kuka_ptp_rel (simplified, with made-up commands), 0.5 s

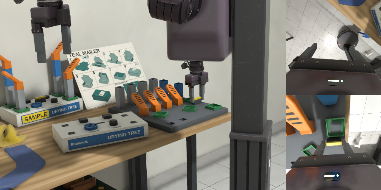R joints 71 100 -120 91 -41 3 -70, 213 -587 50, 0 0 -100, -48 -88 0, 55. L joints 14 136 -5 126 -69 42 126, 335 386 433, 0 0 -100, 0 -100 0, 110. Torso joints 826. Base. Camera -279 1340 616, 36 -90 -26, -93 -36 -4

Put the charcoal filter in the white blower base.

R: PTP_REL {A1 0.28, A2 1.79, A3 2.36, A4 1.40, A5 -2.83, A6 -0.42, A7 -0.70}
R: GRIP(39.4)
L: PTP_REL {A1 0.07, A2 -0.01, A3 -0.08, A4 0.02, A5 0.00, A6 -0.02, A7 -0.04}
